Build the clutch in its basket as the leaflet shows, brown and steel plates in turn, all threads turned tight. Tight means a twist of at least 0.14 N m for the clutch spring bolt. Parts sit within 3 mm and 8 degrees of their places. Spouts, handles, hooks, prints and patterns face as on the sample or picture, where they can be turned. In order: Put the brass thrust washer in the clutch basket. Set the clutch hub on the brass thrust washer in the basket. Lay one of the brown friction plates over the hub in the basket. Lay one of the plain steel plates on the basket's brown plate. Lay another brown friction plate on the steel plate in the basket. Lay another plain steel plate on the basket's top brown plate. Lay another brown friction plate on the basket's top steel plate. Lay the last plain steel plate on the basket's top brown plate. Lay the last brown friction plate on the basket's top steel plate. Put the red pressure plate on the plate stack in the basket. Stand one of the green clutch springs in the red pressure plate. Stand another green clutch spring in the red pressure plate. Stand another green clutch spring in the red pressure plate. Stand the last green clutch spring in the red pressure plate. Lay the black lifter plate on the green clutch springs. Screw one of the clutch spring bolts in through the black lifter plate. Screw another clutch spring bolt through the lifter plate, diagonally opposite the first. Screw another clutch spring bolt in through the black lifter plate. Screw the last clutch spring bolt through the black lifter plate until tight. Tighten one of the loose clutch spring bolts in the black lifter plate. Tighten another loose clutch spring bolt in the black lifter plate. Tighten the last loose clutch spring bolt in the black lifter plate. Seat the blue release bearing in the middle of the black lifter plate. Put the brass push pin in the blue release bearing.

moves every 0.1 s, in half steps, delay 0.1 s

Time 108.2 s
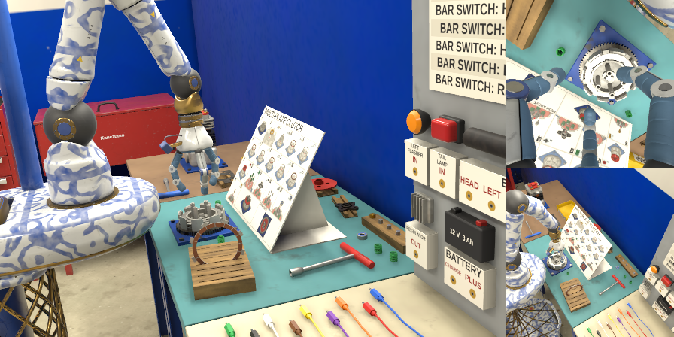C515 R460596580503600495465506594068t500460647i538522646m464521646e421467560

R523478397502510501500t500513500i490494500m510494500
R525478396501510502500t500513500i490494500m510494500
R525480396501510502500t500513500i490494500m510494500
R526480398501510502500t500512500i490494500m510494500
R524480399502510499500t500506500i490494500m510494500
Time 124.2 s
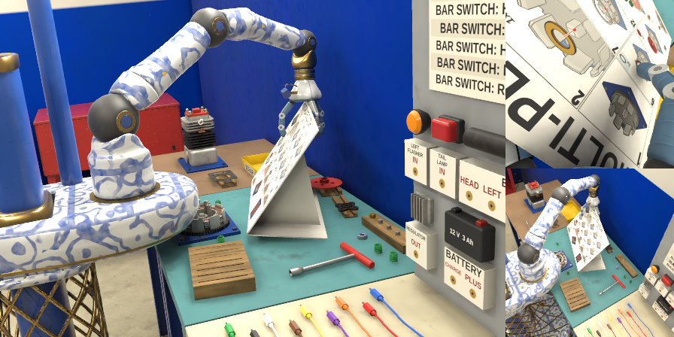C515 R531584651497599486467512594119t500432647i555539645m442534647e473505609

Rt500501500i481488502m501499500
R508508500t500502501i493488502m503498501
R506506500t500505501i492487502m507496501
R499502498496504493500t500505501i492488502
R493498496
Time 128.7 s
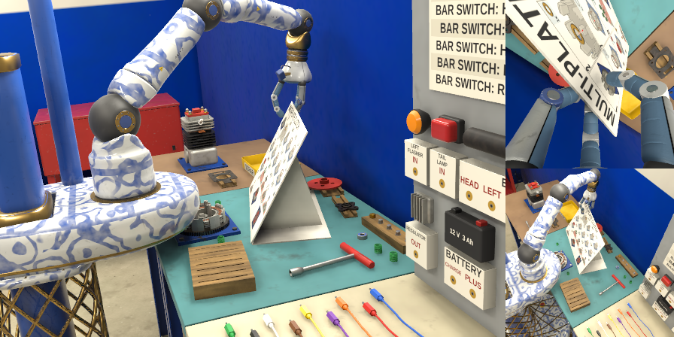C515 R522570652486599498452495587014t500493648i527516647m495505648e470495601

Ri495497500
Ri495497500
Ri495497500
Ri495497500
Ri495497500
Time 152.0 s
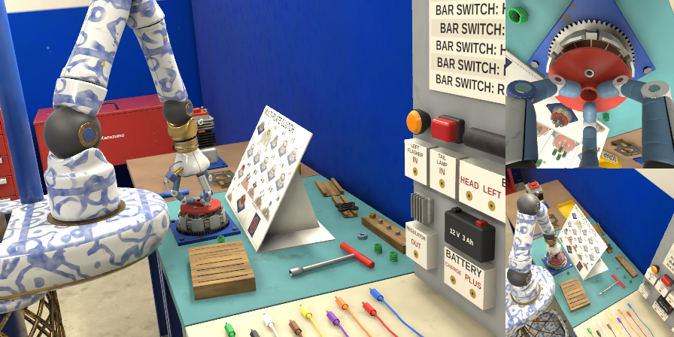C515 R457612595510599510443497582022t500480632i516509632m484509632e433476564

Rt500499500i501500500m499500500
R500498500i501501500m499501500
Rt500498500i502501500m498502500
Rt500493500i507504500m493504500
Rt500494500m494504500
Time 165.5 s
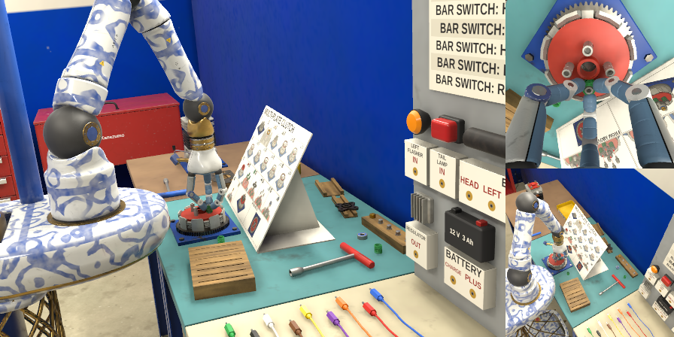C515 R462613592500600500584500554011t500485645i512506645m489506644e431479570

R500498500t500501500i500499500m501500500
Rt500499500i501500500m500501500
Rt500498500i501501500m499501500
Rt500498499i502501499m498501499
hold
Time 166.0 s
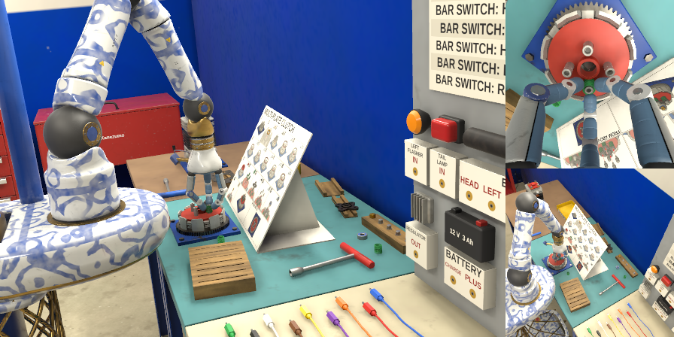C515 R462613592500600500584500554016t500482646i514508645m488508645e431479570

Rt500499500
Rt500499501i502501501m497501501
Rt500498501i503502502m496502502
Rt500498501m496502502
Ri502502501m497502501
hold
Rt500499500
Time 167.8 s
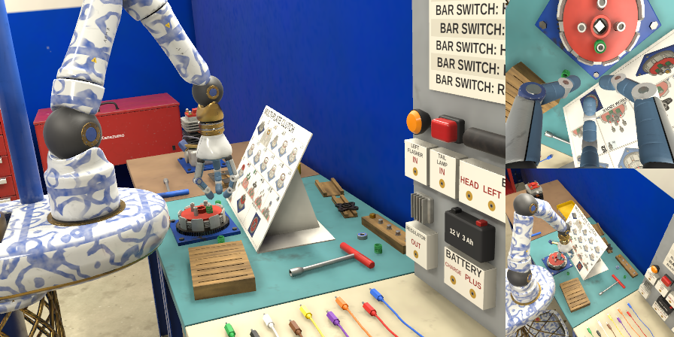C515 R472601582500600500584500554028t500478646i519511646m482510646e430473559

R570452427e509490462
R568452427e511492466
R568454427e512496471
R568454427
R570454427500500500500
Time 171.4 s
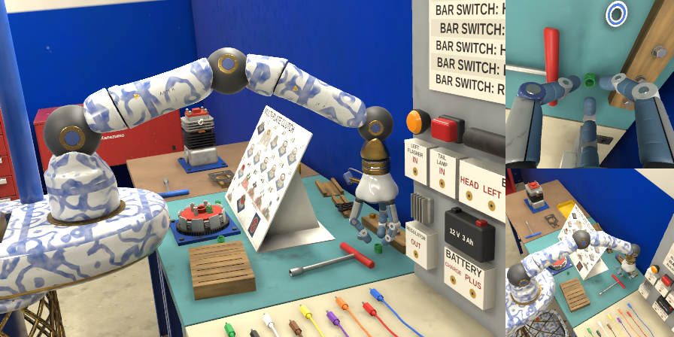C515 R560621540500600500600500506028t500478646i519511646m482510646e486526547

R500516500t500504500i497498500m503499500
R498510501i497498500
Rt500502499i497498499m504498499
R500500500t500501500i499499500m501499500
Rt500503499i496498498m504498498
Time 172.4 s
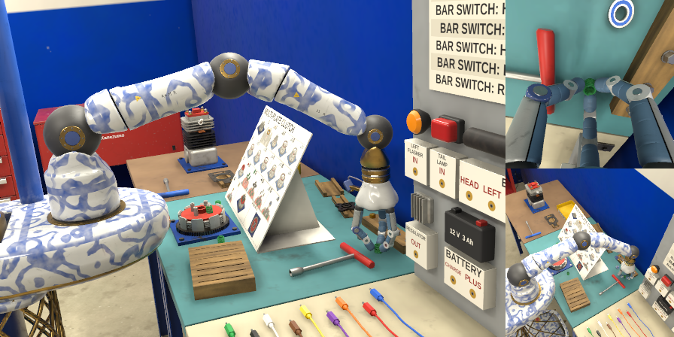C515 R560625540500600499600500506015t500484647i514508646m487508646e486528547

Rt500513494i485491491m515491491
Ri486492493m513492493
hold
hold
Ri487491493m513493493
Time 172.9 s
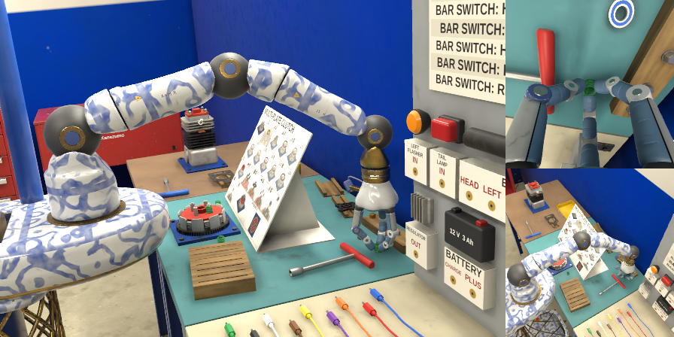C515 R560625540500600499600500506011t500486645i512508645m489506645e486528547

hold
R498496499
R494486495
R486474488
R472460475e483448505
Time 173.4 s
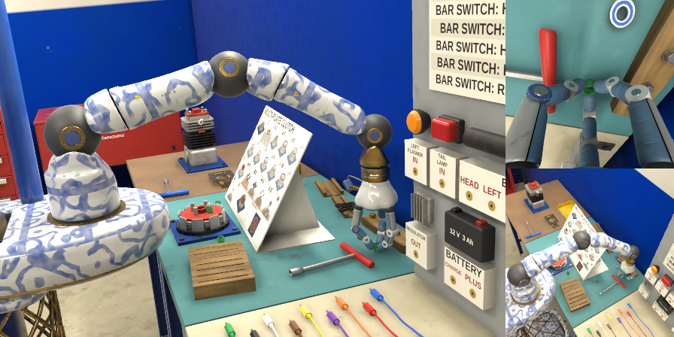C515 R559624540500600499600500506011t500486645i512508645m489506645e486527547

R453454462e474428504
R435452449e467416495
R421454446i487490492m513494493e460412491
R413458453501502502500e456418492
R407460467
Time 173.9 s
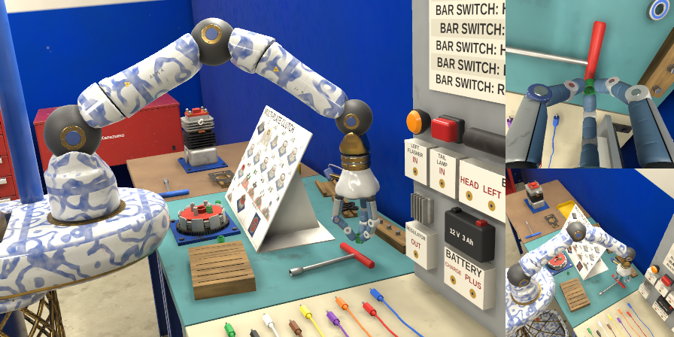C515 R546613530501600500600499506011t500486645i512508645m489506645e478508547

R404460479
R398460489
R397460497
R400464509
R406472522499500502500
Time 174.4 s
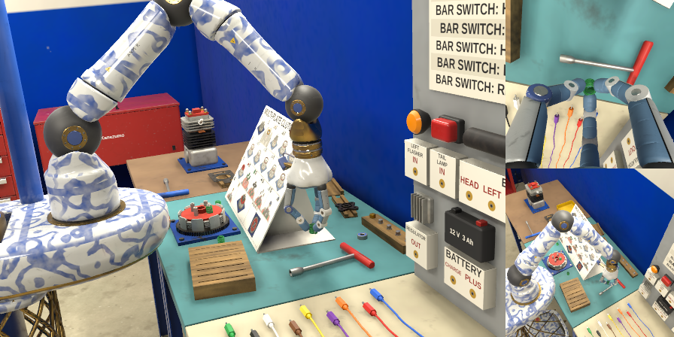C515 R521603525501600500600499505011t500485646i512507645m489506645e463487546

R413480538
R420488555
R429494569
R437502583
R442506592
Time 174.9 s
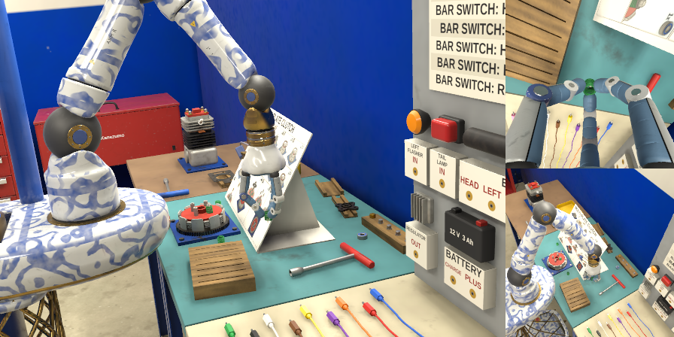C515 R499599536501600500600499505011t500485646i512507645m489506645e446476548

R441508595
R443506594
R443508594e459498537
R443508596
R443508596
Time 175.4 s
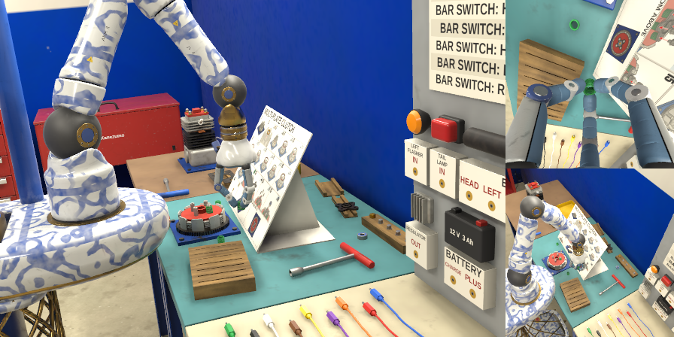C515 R484600560501600499600500506011t500485646i512507645m489506645e434473557

R445506594i487489491
R443508594
R444508592
R447510589
R455512578
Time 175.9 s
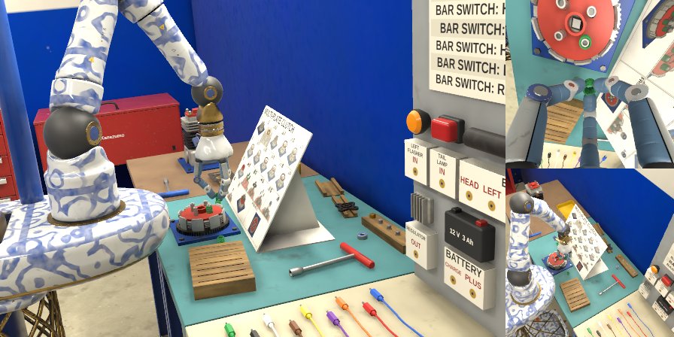C515 R469603585500600499600500505011t500485646i512507645m490506645e425475566

R463514563
R472512546502500499500
R480508531
R490504516
R497502505
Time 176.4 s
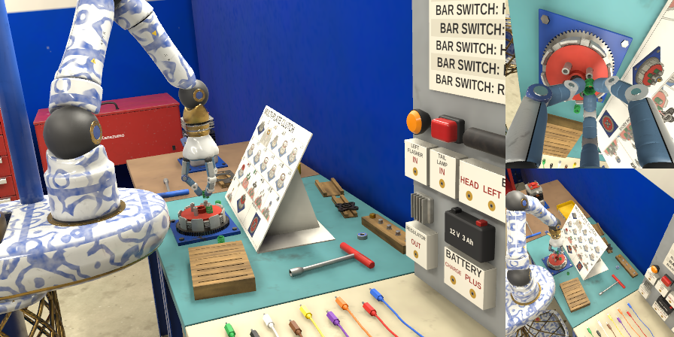C515 R459606600500600499600500505011t500485646i512507645m490506645e420478574

hold
hold
hold
R500502500
R500504500
R500508500
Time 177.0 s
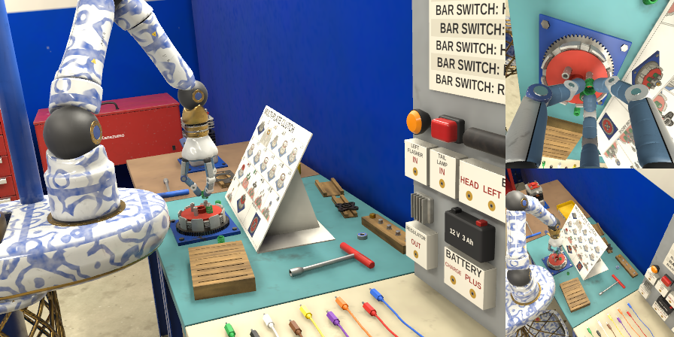C515 R459606601500600500600500505011t500485646i512507645m490506645e420478574

R499510498
R499510498
R500506500
hold
R500500500
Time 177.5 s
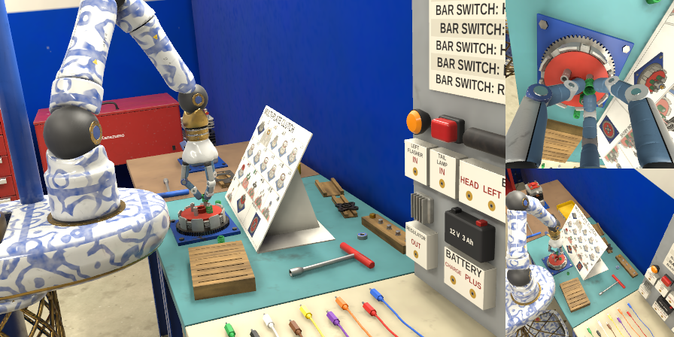C515 R459609601500600500600500505011t500485646i512507645m490506645e421479575

Ri486490491m511494494
hold
hold
R500502500
R500508500
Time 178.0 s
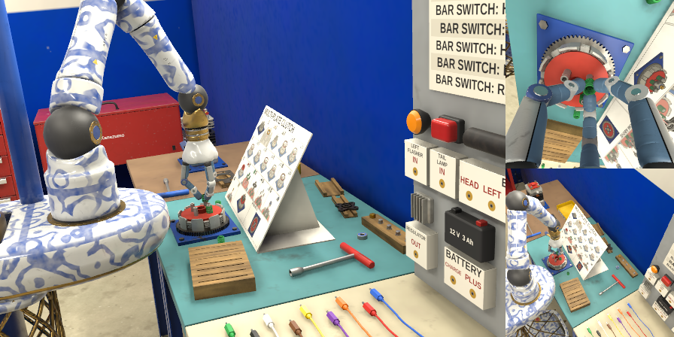C515 R459609601500600500600500505011t500485646i512507645m489506645e421479575

R500514500
R500518500
R500518500
R500512500
hold
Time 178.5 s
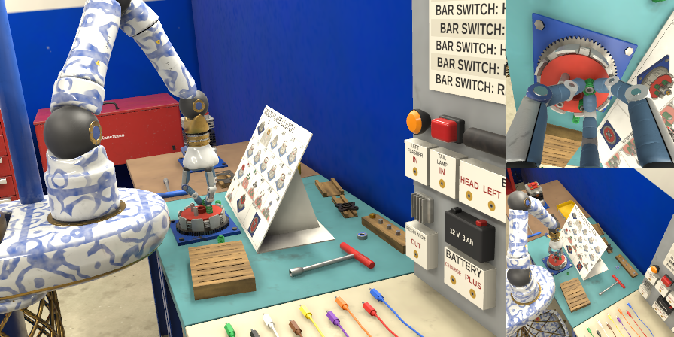C515 R459613601500600500600500505011t500485646i512507645m489506645e422481577

hold
R500500500
hold
Rt500508496i490492493m509496495
Rt500503499i496497498m503499499
R500498500t500499500i501500500m499500500
Rt500499500i501501500m499501500
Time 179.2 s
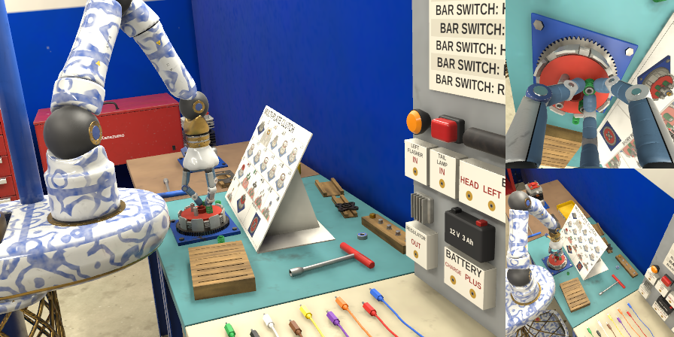C515 R459613601500600500600500506013t500485646i513507645m489507645e423481578

Rt500498500i502501500m499501500
Rm499501500
Rm499501500
hold
Rt500499500i501501500m498501500
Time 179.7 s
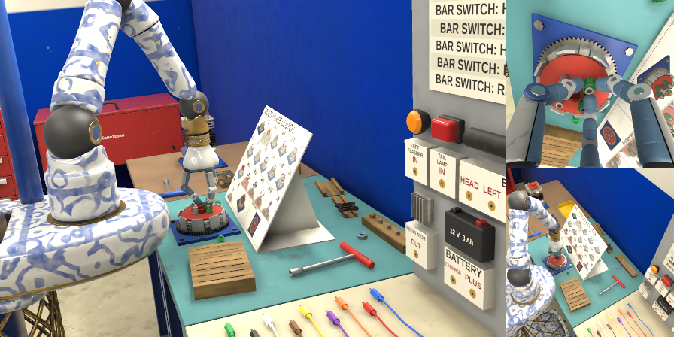C515 R459613601500600500600500506017t500482646i515508646m487508646e423481577

Ri502501500m497501500
Rt500498500i502501501m497502501
Ri502501501
Rm498501501
hold
hold
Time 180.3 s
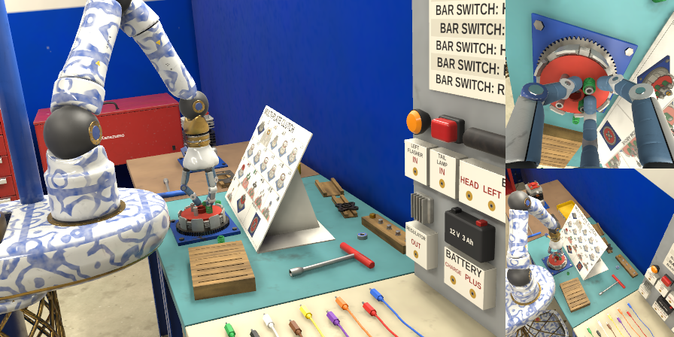C515 R459613601500600500600500506022t500480646i517510646m484510646e423481577

R500494500m497501501
R500486500
R500476508
R502468520t500499500i501501500m499500500
R506478540t500498500i502501500m499501499e481504512
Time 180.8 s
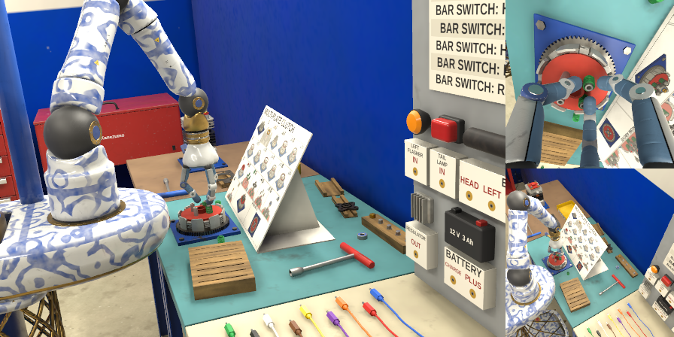C515 R459610601500600500600500505024t500480646i517510646m482510647e421480576

R508494562
R510514583m499501500
R514526594
R513534592
R510536583
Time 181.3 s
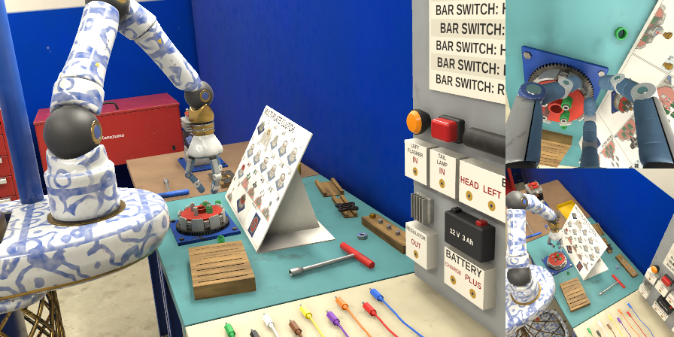C515 R461610618500600499600500505028t500478646i519511646m481511646e419487585

R507532565502500501500
R504522543
R502512522
hold
hold
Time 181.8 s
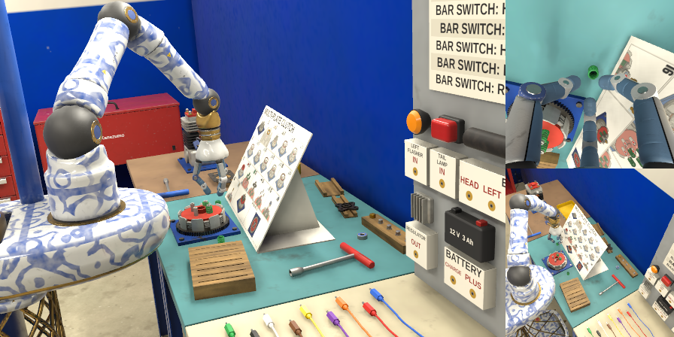C515 R463616633499600499600501505028t500478646i519511646m481511647e421497594

hold
hold
R501506502
R501516504
R502524506
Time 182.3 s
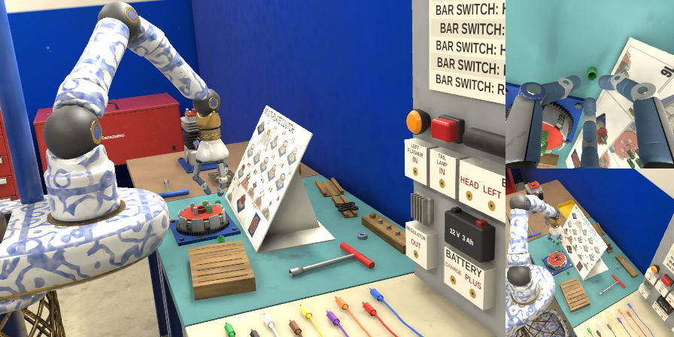C515 R463617633500600500600500506028t500478646i519511646m481511647e421497594

R502528506
R501528504
R501524502t500502500i498499500m502498500
R500516500t500501500i498499499m502498499
R499510498t500505498i492496497m508495497
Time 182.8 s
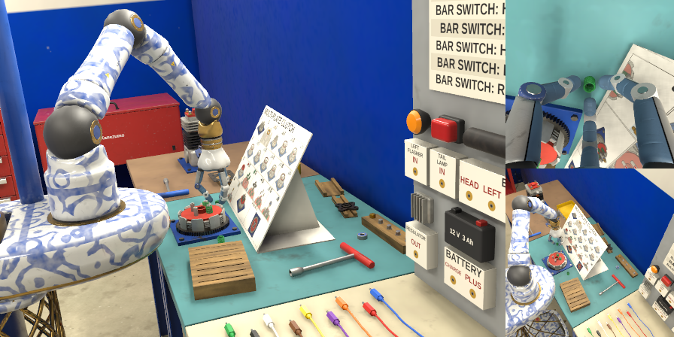C515 R463624635500600500600500506027t500479646i519511646m481511647e423502597

Rt500503500i498499500m503499500
Rt500503499i496498498m504498498
Rt500499502i502501502m499501502
Rt500503501i498499501m502499501
Ri499499502
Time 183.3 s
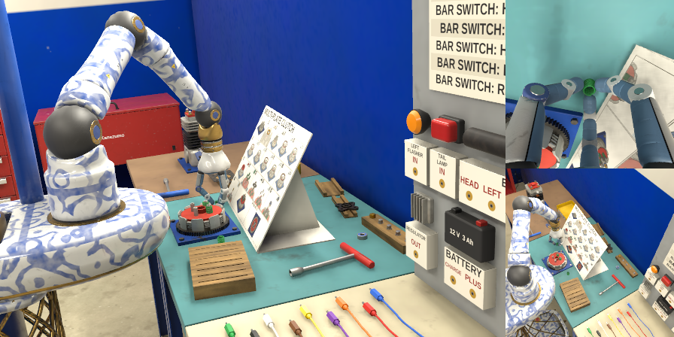C515 R463625634500600500600500505018t500482646i515509646m486508646e424503597

Rt500505500i497498500m504498500
Ri496498500m504498500
Rt500504498i495497497m505497497
Rt500508495i489493493m511493493
Rt500513492i484490489m516490489
Ri485491491m515491491
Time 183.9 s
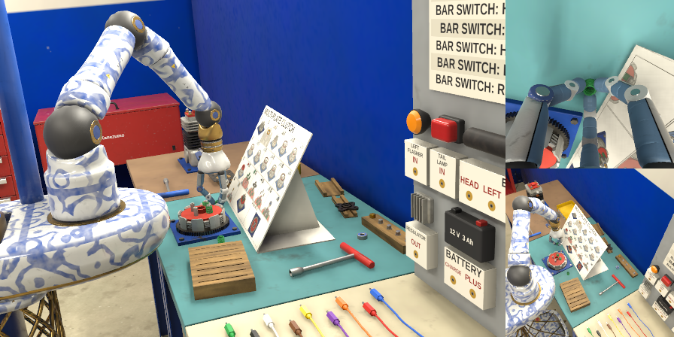C515 R463625634500600500600500506012t500485646i513507646m488507646e424503597

Rt500512494m514492492
hold
hold
R499492498499502498500
R498482492499504498500
R493468477500510500500
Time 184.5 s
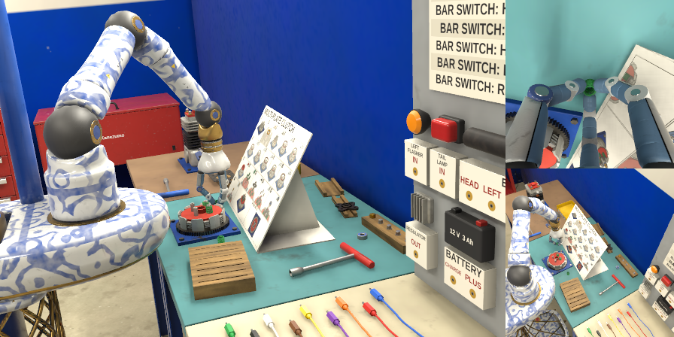C515 R463624634500600500600500505011t500486646i512507646m489506646e423502597

R488456460500516500500
R480450441500524500500
R474450426500530500500
R471452417500534500500e464440450
R470454413498536501500
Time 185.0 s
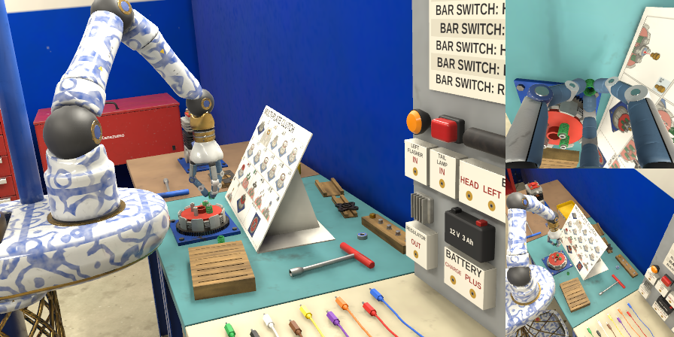C515 R459614623500600501599500488011t500486646i512507646m489506646e418490588

R468456416498534501500
R472462421498532501500i486490491
R476478432498528501500
R482494447498522501500
R491506469498512501500
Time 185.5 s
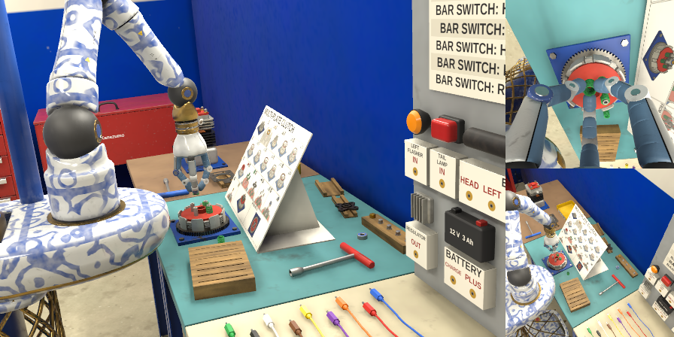C515 R452604602500600501592500460011t500486646i512507646m489506646e411477574

R495510485498506501500
R499508496
hold
R500500500
hold
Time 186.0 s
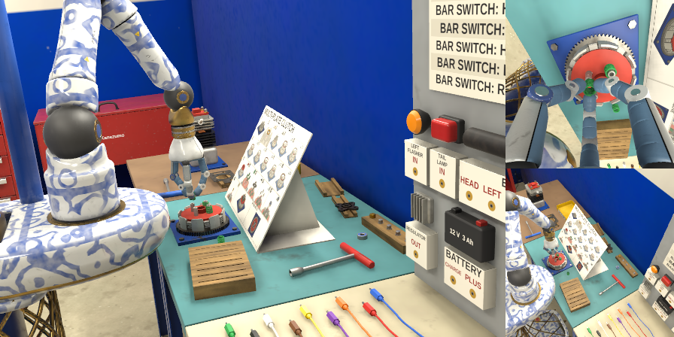C515 R451606598500600500589500455011t500486646i512507646m489506646e411477573

hold
R500502500
R498506501
R498510501
R498514499
R499512498
R500508500
